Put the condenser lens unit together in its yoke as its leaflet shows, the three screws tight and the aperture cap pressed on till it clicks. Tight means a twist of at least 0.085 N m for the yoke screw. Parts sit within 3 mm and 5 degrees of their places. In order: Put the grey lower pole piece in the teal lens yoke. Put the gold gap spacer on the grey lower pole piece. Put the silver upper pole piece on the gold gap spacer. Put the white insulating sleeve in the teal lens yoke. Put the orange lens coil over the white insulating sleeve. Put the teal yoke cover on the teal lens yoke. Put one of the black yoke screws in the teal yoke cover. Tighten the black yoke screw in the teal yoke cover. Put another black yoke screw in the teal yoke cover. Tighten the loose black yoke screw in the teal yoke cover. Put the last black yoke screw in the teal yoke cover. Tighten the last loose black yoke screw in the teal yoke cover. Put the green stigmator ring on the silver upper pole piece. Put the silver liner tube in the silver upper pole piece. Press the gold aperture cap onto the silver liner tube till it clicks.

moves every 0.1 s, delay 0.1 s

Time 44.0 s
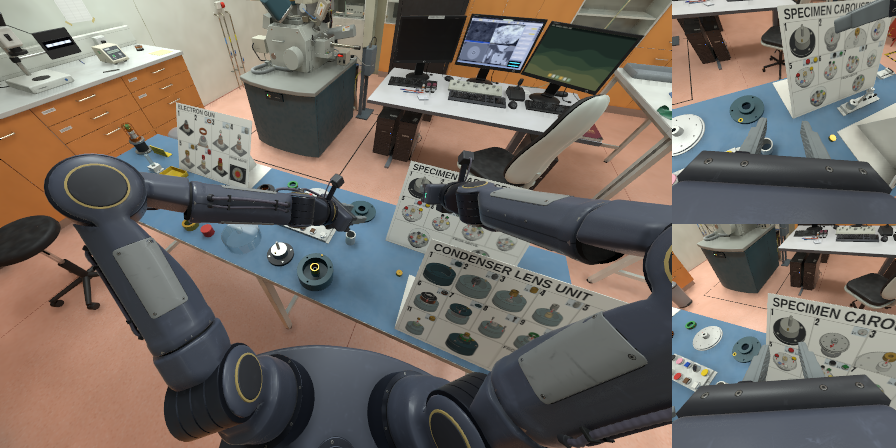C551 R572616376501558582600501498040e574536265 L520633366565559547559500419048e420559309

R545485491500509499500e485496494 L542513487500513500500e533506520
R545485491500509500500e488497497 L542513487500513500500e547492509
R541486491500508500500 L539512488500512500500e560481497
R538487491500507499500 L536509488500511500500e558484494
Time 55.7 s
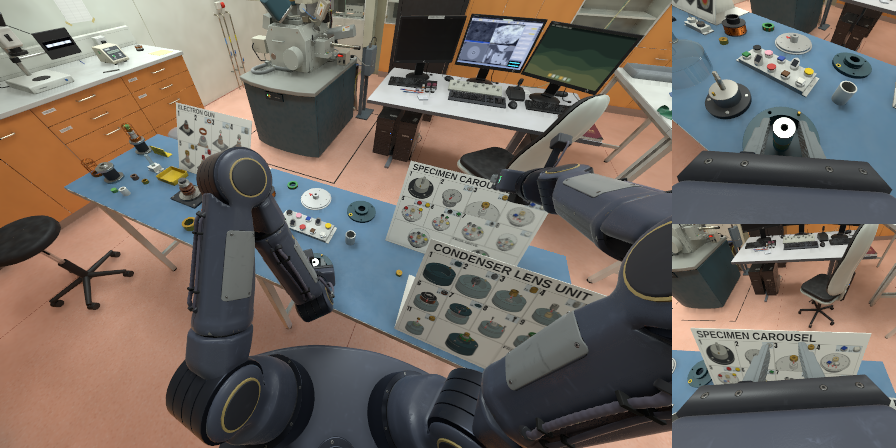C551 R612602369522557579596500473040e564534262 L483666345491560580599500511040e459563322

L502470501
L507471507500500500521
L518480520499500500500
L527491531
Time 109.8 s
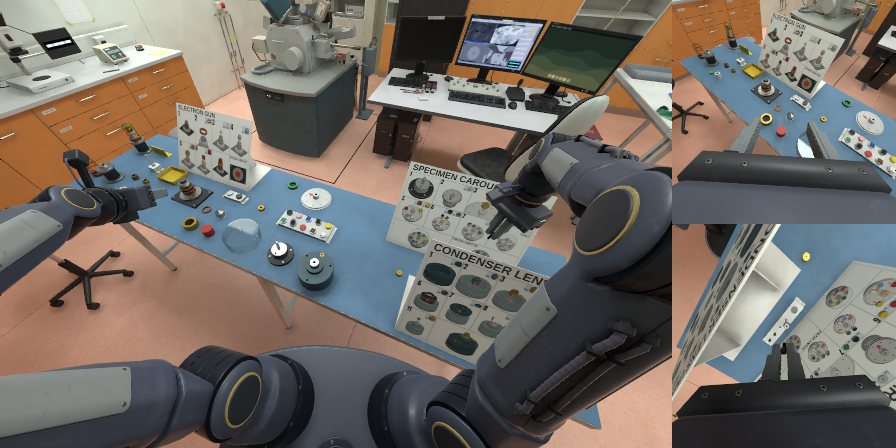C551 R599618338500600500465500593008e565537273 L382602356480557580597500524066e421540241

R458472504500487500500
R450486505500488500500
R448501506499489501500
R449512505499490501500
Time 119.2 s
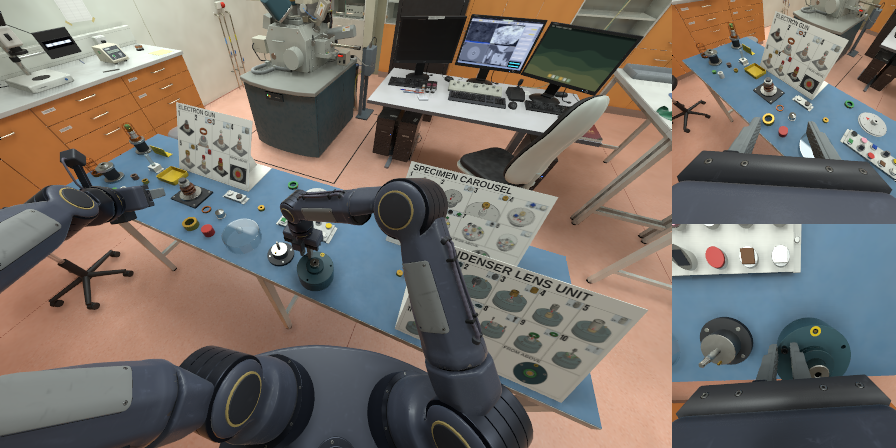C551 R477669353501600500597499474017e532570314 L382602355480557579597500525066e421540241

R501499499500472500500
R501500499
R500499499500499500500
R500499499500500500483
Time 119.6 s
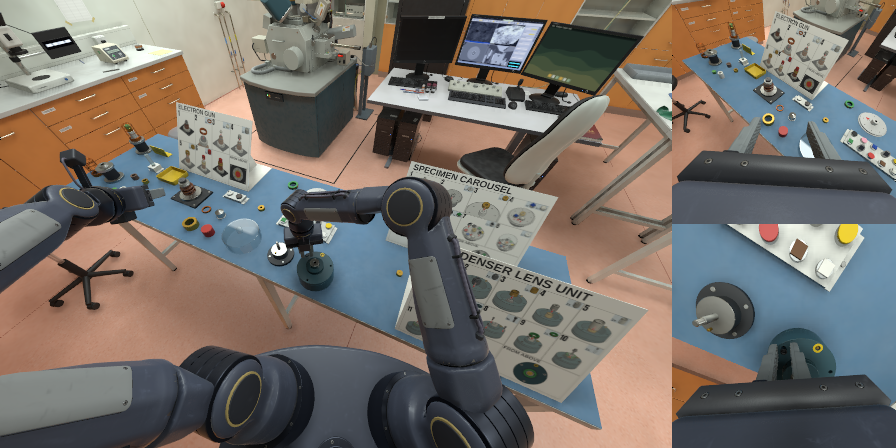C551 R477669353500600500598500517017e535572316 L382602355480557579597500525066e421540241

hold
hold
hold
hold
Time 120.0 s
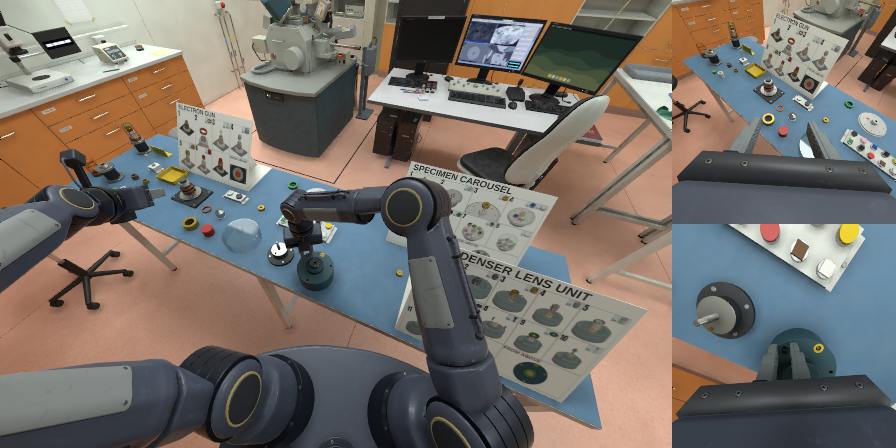C551 R477669353501600500598499517017e535572316 L382602355480557579597500525066e421540241

hold
R501500499500504500500
R501500499500522500500
R500500499500541500500
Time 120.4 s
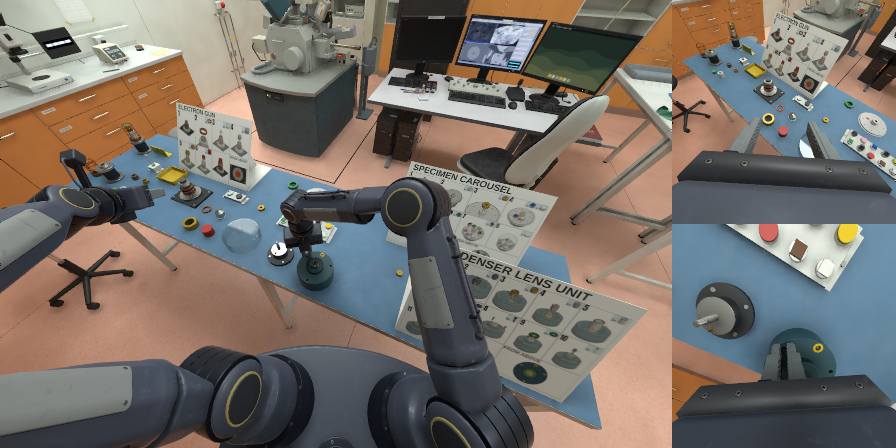C551 R477669353501600500599499515009e534572316 L382602355480557579597500525066e421540241

R500500499500550500500
R500500499501552500500
R500500499501551500500
R499500499501552500500e485493489
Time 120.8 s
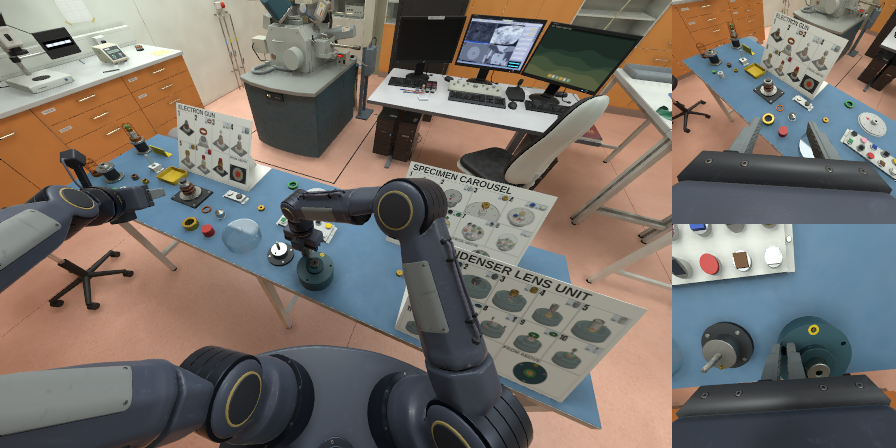C551 R477669353501600500586499450009e530570313 L382602355480557579597500525066e421540241

R499500499501552501500
R499500499501552501500
R499500499500551500500
R499500500500552500500
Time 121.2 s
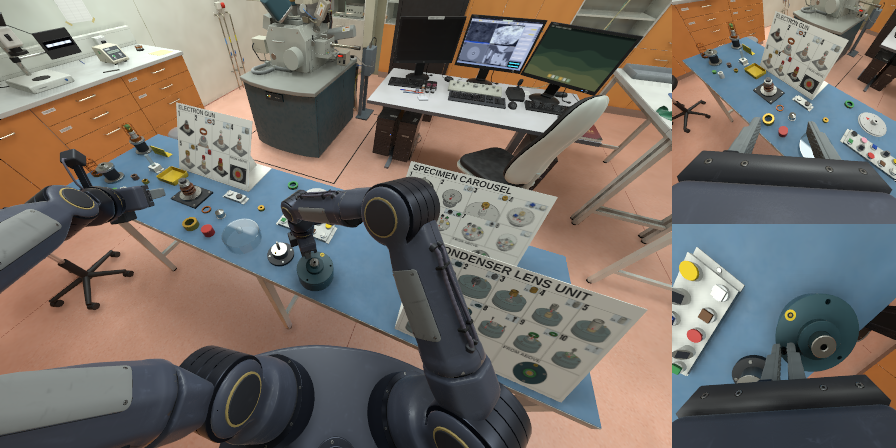C551 R477669353501600500526500403009e525567309 L382602356480557579597500525066e421540241

R499500500501551500500
R499500500502552501500
R499500501502552501500e483498487
R499500501501552500500
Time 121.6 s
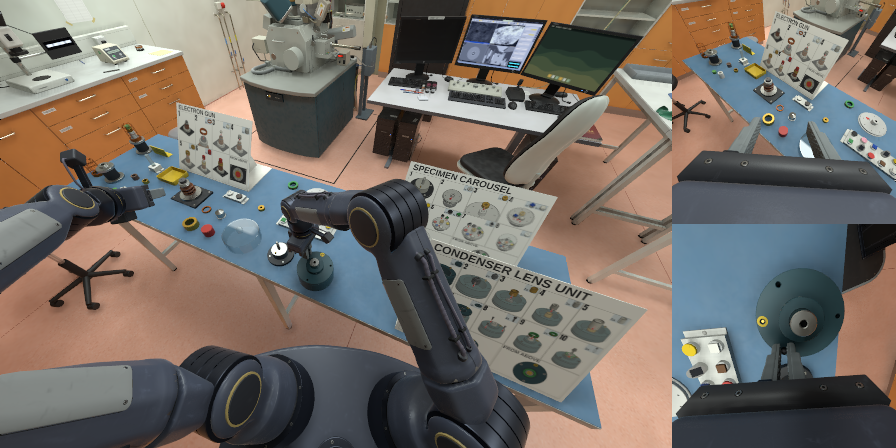C551 R477669352501600499450500413009e519565304 L382602356480557579597500525066e421540241

R499500501501551500500
R499500501501552500500
R499500502502552500500
R500500502502551500500
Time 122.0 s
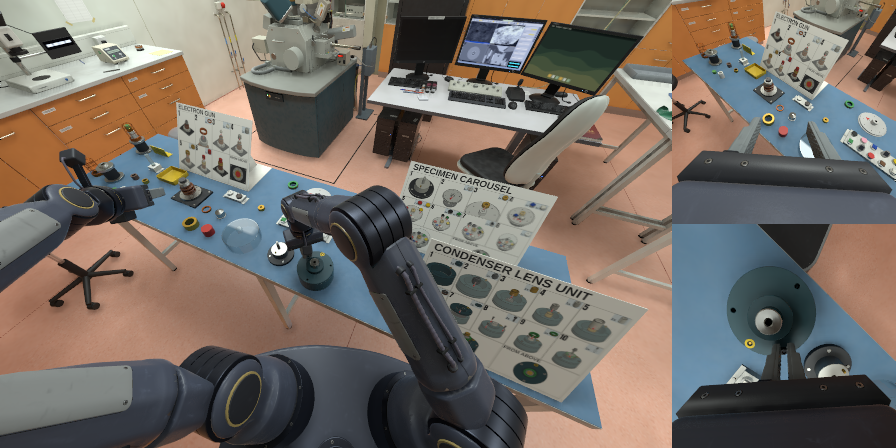C551 R477669352501600499403500474009e512565299 L382602356480557579597500525066e421540241

R500500502502551500500
R500500502501551500500
R500500502501552500500
R501500501502551500500
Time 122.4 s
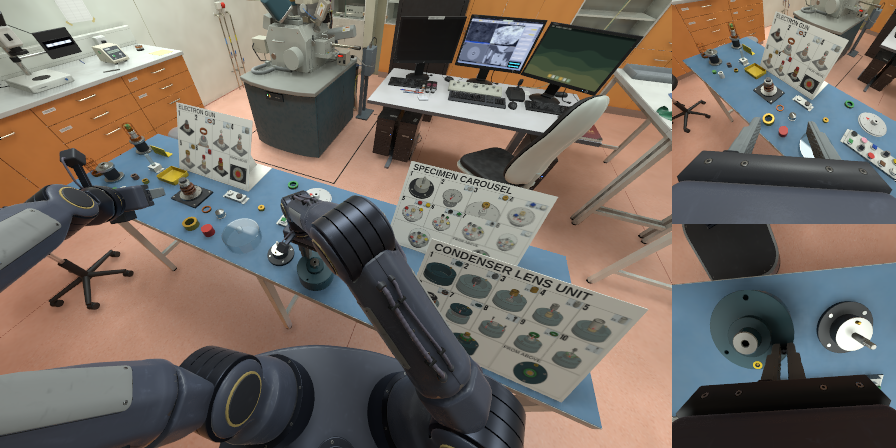C551 R477669352501600499413501549009e506566295 L382602356480557579597500525066e422540241

R501500501502551500500e482506488
R501500501501552500500
R501500501501552500500
R502500501501551499500
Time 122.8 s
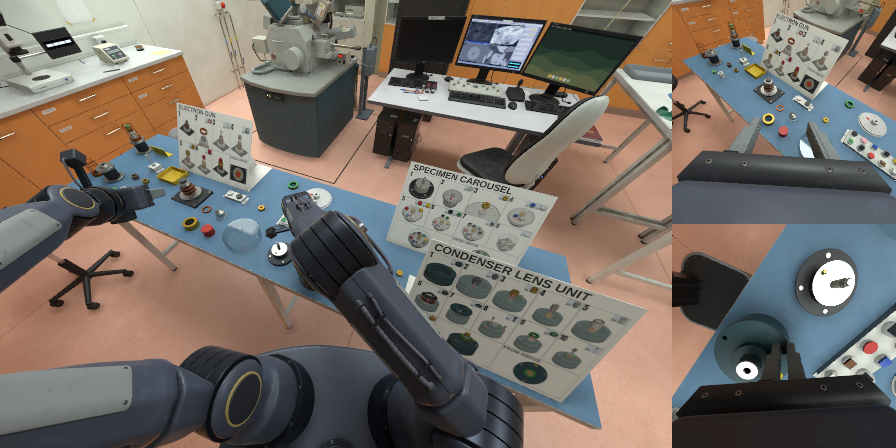C551 R477669352500600499473501596009e500569290 L382602356480557579597500525066e422540241

R502500500501551499500
R502500500501548500500
R501500500501530500500
hold
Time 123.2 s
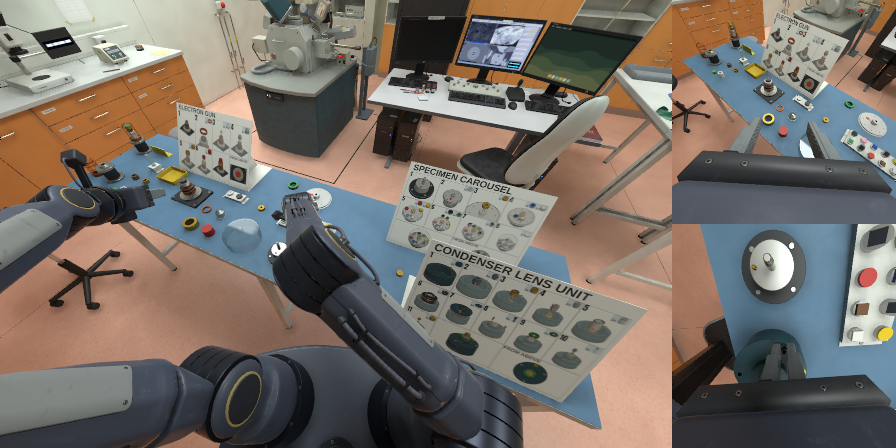C551 R477669353500600499547501588009e495572287 L382602356480557579597500525066e422540241

hold
hold
R501500499500500500514
R501500499500500500508
hold
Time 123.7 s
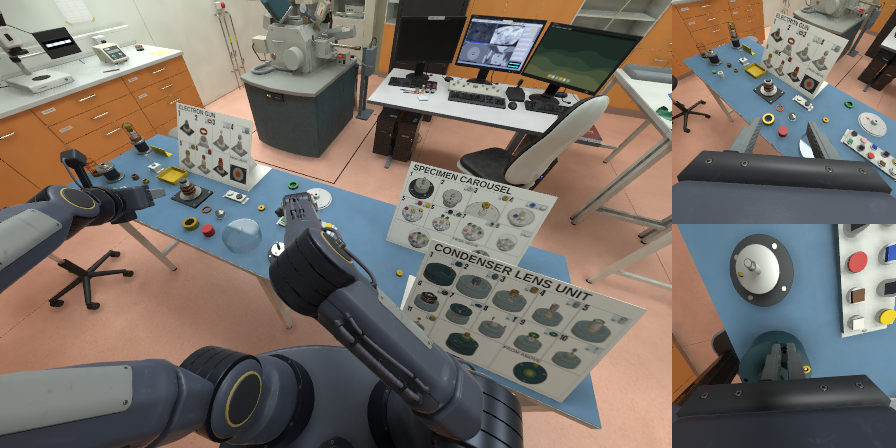C551 R477669353500600499554500584009e494572286 L382602356480557579597500525066e422540241

hold
R501499499
hold
hold
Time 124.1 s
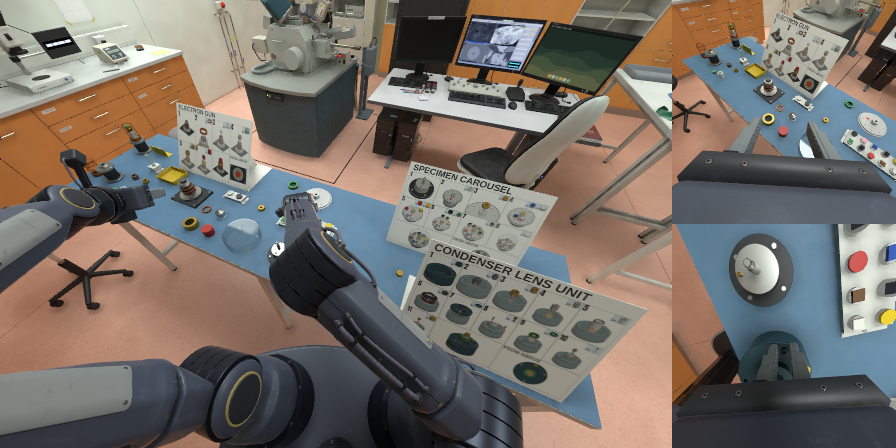C551 R477669353500600499554500584017e494573286 L382602356480557579597500525066e422540241

hold
R501499499500489500500
R501499499500468500500
R501499499500454500500e509494506
R501499499500450500500
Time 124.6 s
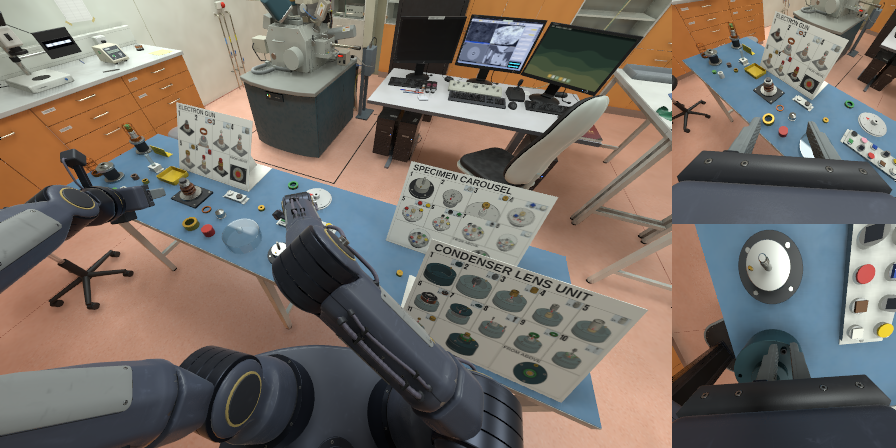C551 R477669353500600499534500594017e496571288 L382602356480557579597500525066e422540241

R501499499500448500500
R501499499500449501500
R501499499500448501500
R501499499500448500500
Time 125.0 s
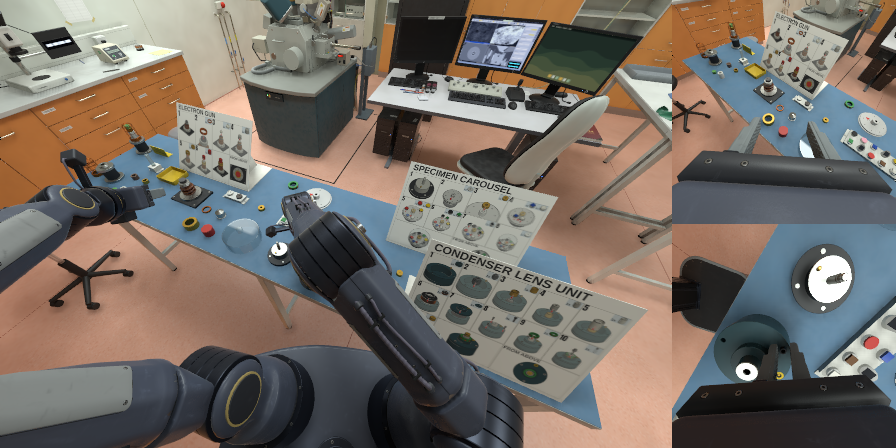C551 R477669353500600500459500591017e501568291 L382602356480557579597500525066e422540241

R501499499500449500500
R500499499500449500500
R501499499500449500500e511498509
R501499499500448500500
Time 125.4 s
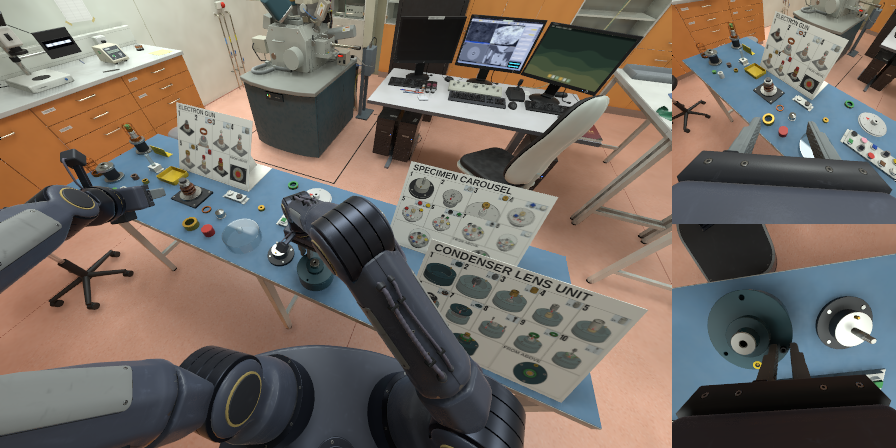C551 R477669353500600500407500536017e507566296 L382602355480557579597500525066e422540241

R501500498500449500500
R501500499500449500500
R501499499499449500500
R501499499499448500500
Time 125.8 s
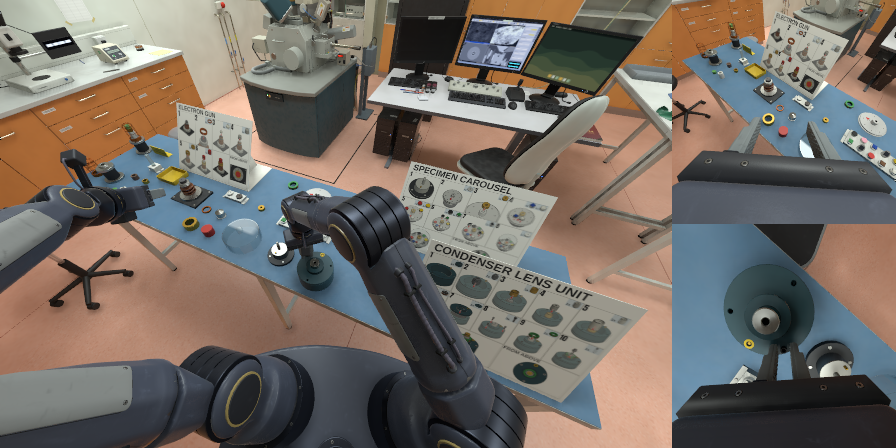C551 R477669352500600500408500460017e513565300 L382602355480557579597500525066e421540241

R501499499500448500500
R501499499500448500500
R501499499500449500500
R501499499500450500500
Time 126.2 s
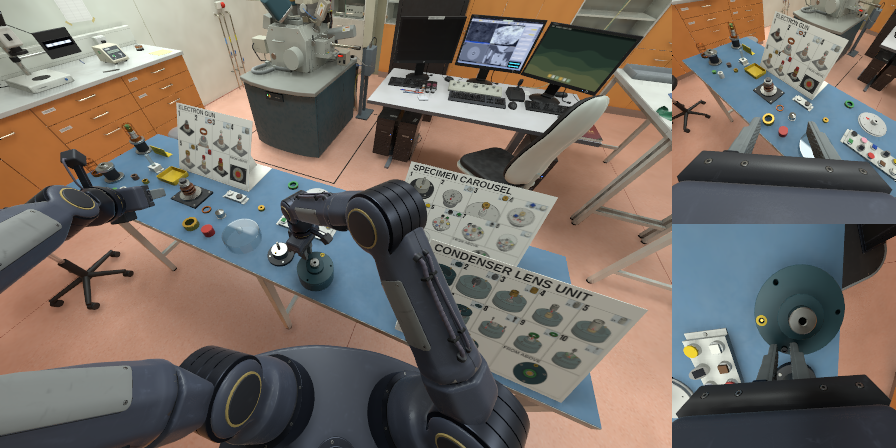C551 R477669352501600500464500407017e520566305 L382602355480557579597500525066e421540241

R500499499500448501500
R500500499500448501500e511505509
R501500499500449500500
R501499499500449500500
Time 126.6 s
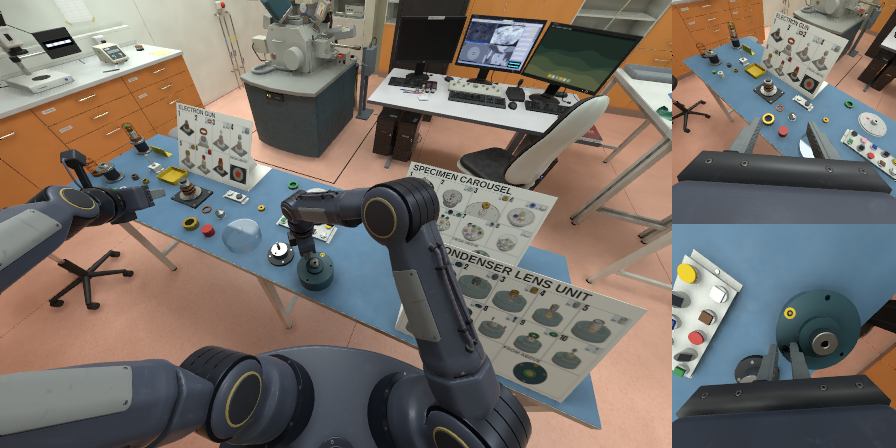C551 R477669353500600500540500408017e526567309 L382602355480557579597500525066e421540241

R501499499500449500500
R501499499500449500500
R501500499500448500500
R501500499500449500500
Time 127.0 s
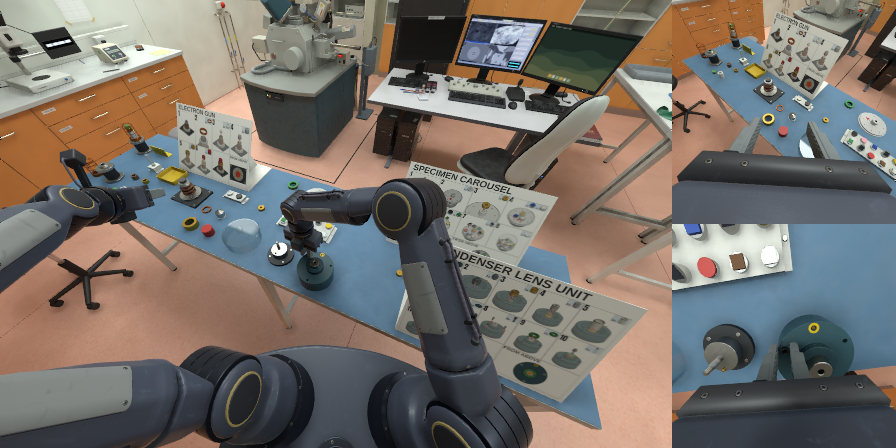C551 R477669353501600500593499463017e531570313 L382602355480557579597500525066e421540241

R501499499500461500500
R501499499500481500500
hold
hold
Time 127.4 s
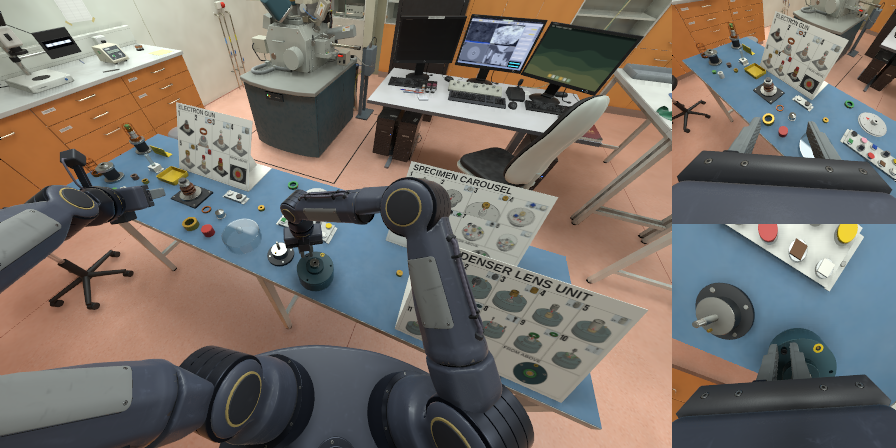C551 R477669353501600500598499517017e535572316 L382602355480557579597500525066e421540241

R500499498500501501483
hold
R501499499500500500500
hold
hold
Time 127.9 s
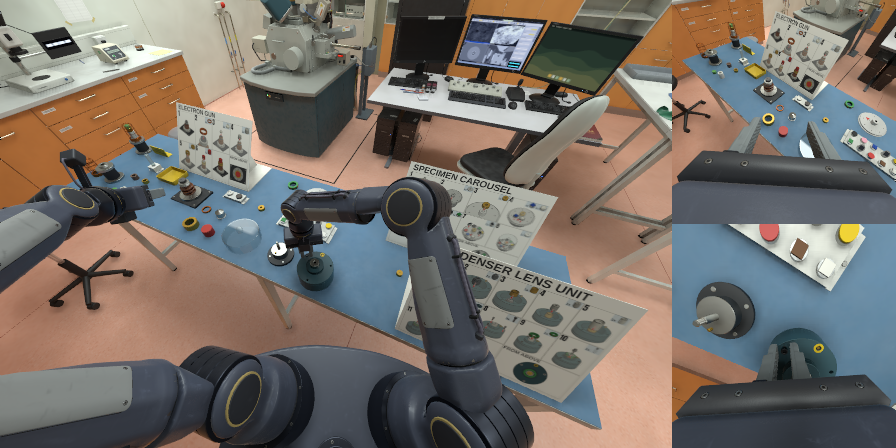C551 R477669353500600500599500517017e535572316 L382602355480557579597500525066e421540241

hold
hold
hold
hold
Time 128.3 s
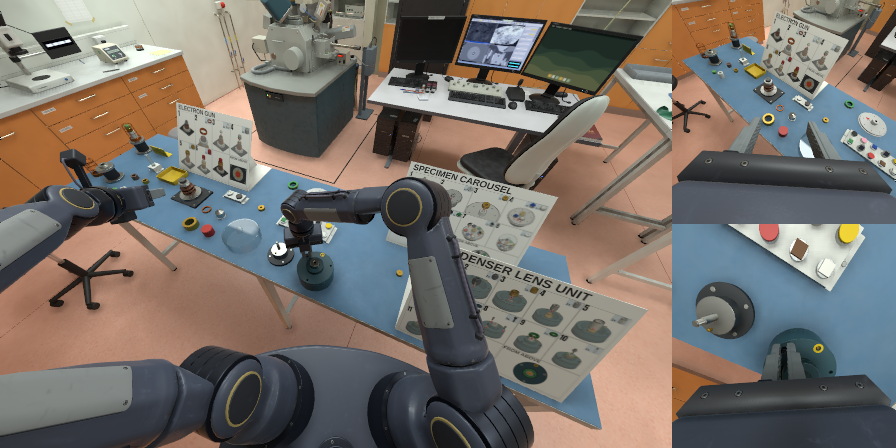C551 R477669353500600500599500517009e535572316 L382602355480557579597500525066e421540241

hold
R501499499500512500500
R501499499500532500500
R500500499500546500500
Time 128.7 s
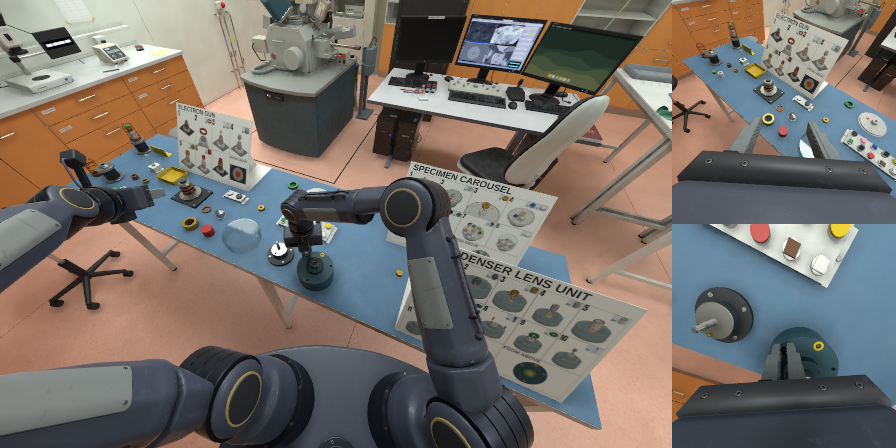C551 R477669353501600500600499503008e534572316 L382602355480557579597500525066e421540241

R500500499501551500500
R500500499501552500500
R500500499500550500500
R499500499500552500500
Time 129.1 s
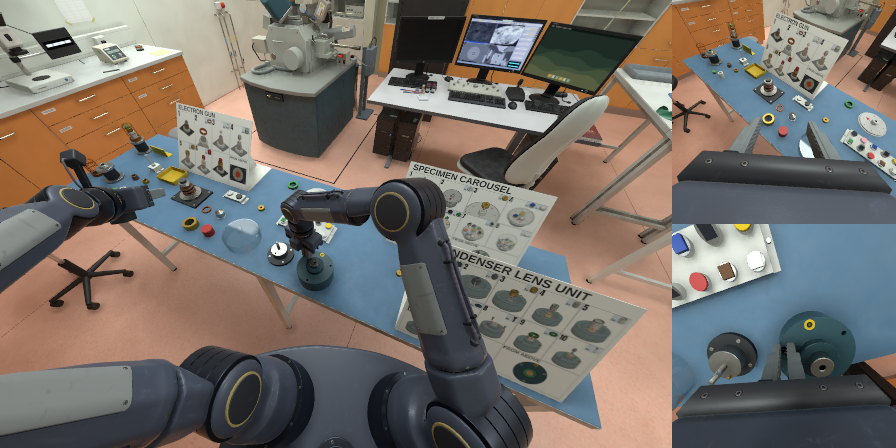C551 R477669353501600500575499434008e530569312 L382602355480557579597500525066e421540241

R499499499501552500500e484494488
R499499499501552500500
R499500500501552501500
R499500500501551501500
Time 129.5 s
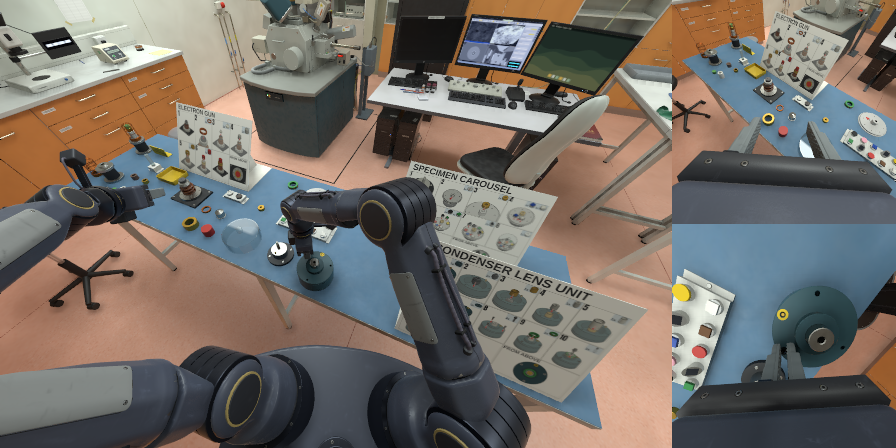C551 R477669352501600499506499400008e524567308 L382602356480557579597500525066e421540241

R499500500501551500500
R499500500501552500500
R499500501501552500500
R499500501501551500500
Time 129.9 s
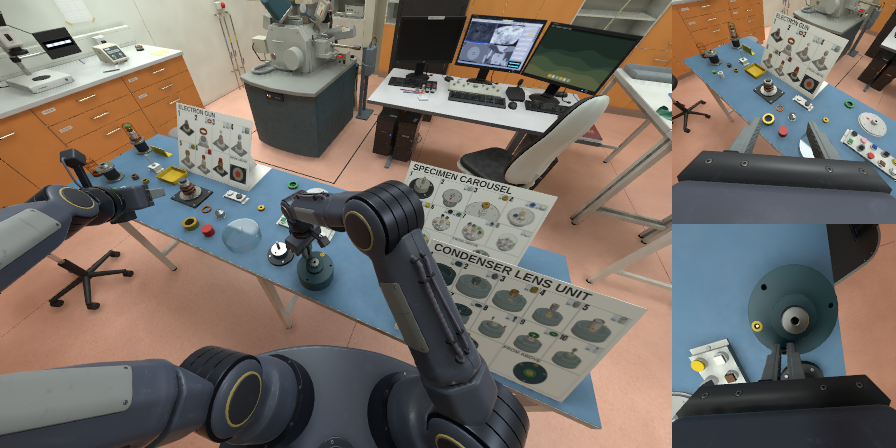C551 R477669352501600499434500425008e518565304 L382602356480557579597500525066e421540241

R499500501502551500500e482499487
R499500501502551500500
R500500501502551500500
R500500501501552501500
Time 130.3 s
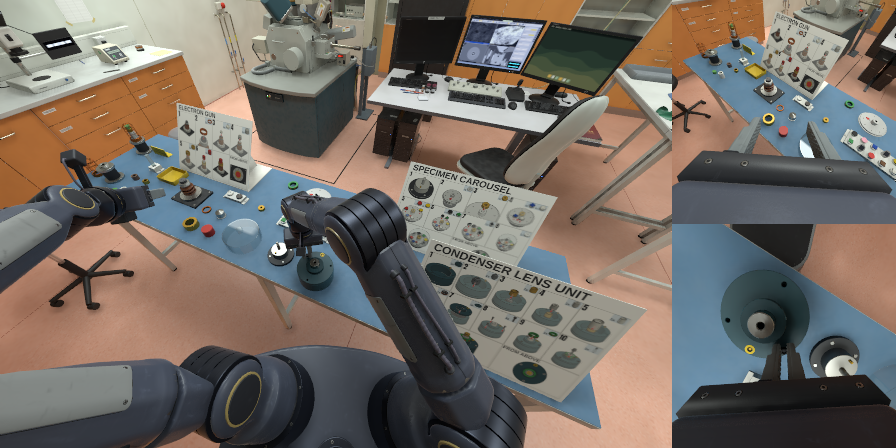C551 R477669352501600499400501493008e511566299 L382602356480557579597500525066e421540241

R500500501501551500500
R500500501501551500500
R501500501502551500500
R501500501501552500500
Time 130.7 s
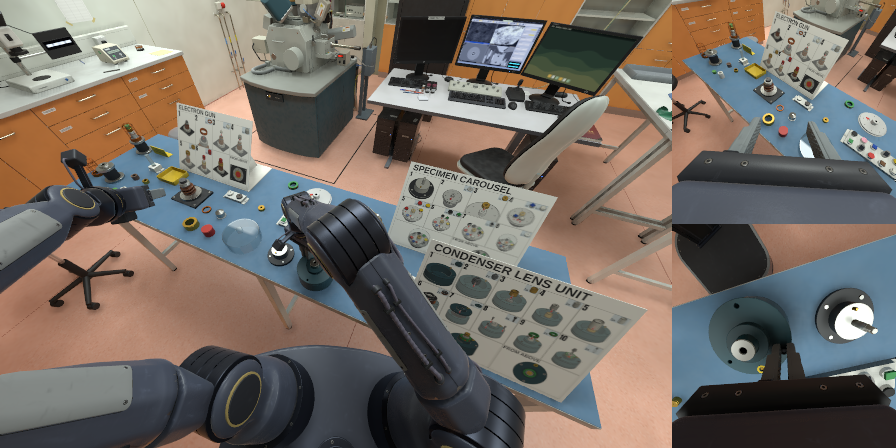C551 R477669352500600499424501565008e505567295 L382602356480557579597500525066e421540241

R501500501501551500500e483508489
R501500501501552500500
R501500501501551499500
R501500500501551499500
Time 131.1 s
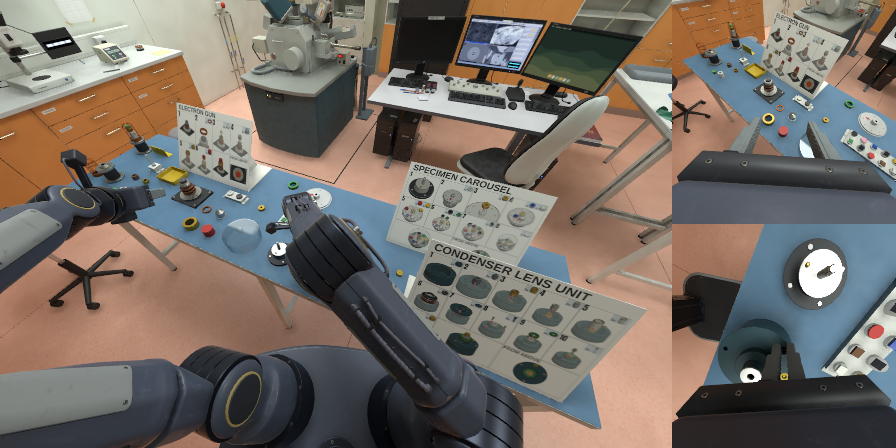C551 R477669352500600499492501600008e499569290 L382602356480557579597500525066e422540241

R501500500501551500500
R501500500501540500500
R501499500501518500500
hold
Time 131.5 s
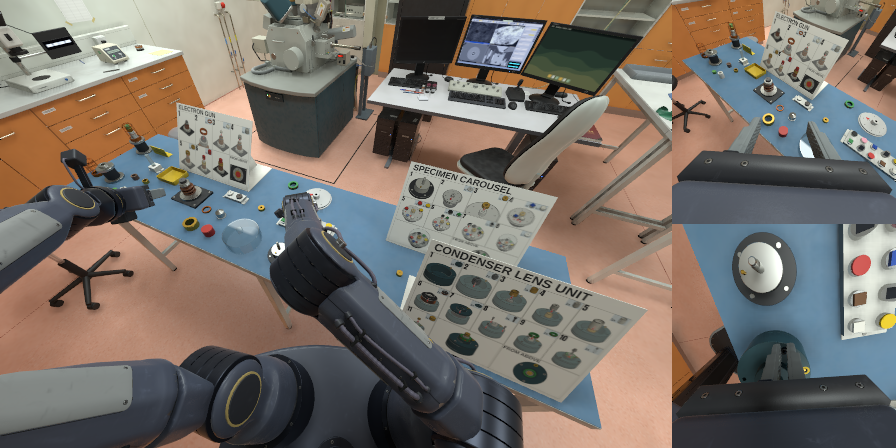C551 R477669353500600499553500585008e494572287 L382602356480557579597500525066e422540241

hold
R501499499500500500514
R501499499500500500509
hold
